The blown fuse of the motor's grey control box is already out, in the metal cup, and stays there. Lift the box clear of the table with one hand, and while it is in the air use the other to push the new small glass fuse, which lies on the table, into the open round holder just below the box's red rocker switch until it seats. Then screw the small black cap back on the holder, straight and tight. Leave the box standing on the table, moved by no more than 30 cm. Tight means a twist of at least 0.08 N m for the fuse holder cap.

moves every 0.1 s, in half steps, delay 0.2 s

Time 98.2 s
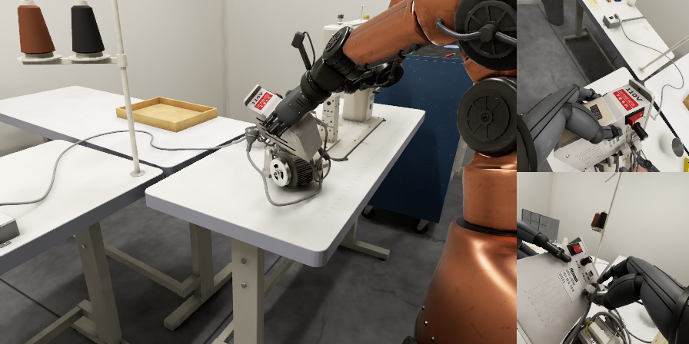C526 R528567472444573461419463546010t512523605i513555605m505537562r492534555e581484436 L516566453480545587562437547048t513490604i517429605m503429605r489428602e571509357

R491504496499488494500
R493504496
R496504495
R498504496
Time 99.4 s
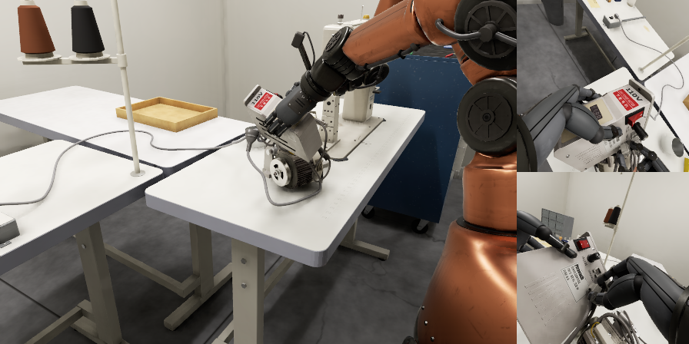C526 R524570470452575454413468538010t512523605i513555605m505537562r492534555e579486438 L516566453480545587562437547048t513490604i517429605m503429605r489428602e571509357

Rt500506500i500496500
hold
Rt500504500i500496500
Rt500499500i500497500
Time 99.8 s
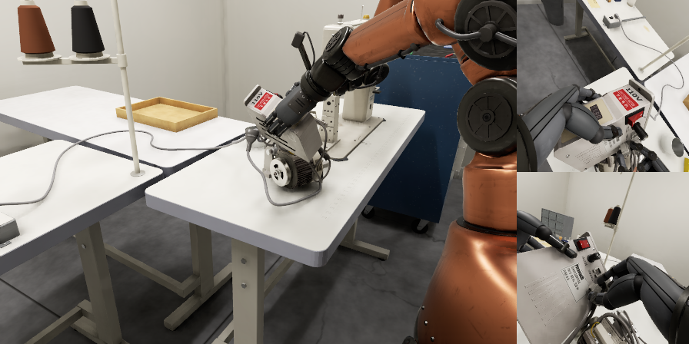C526 R524570470452575454413468538008t512525605i513554605m505537562r492534555e579486438 L516566453480545587562437547048t513490604i517429605m503429605r489428602e571509357

Rt501506499i501495499
Rt501509498i501493498m500500497r500500498
Ri501493498
R502500497r500500497
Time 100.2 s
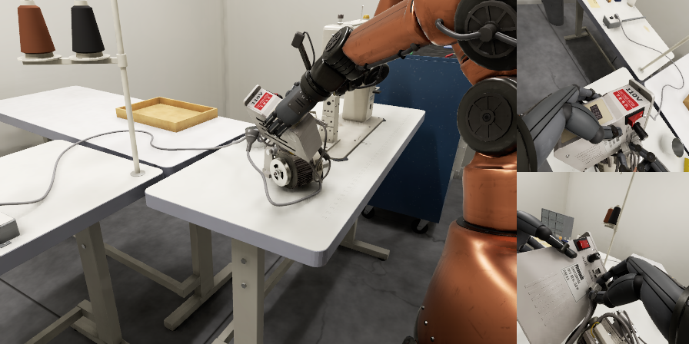C526 R524570470452575454413468538005t512526605i513551606m505537562r492534555e579486438 L516566453480545587562437547048t513490604i517429605m503429605r489428602e571509357

Rm500500497
Rr500500498
Rm500500497r500500498
hold
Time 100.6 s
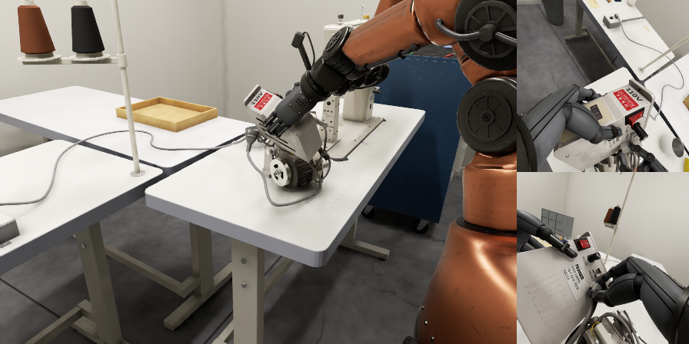C526 R524570470452575454413468538004t513527605i513551606m505537558r492534552e579486438 L516566453480546587562437547048t513490604i517429605m503429605r489428602e571509357

hold
Rm500500498r500501498
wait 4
R501496498
R503494499
R506490502
